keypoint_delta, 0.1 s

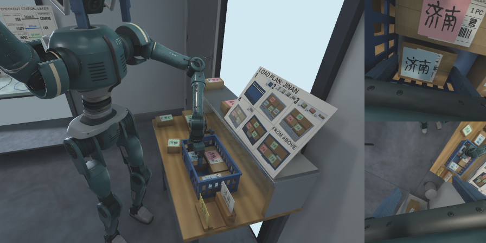R -164 54 492, 0 100 0, 51 0 86, 110. L 70 718 780, 1 100 3, 25 3 -97, 110. Base. Camera 775, 0 54 84, 100 0 0

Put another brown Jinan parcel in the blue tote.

R500500500 L504493483494512531495480528 B500500500
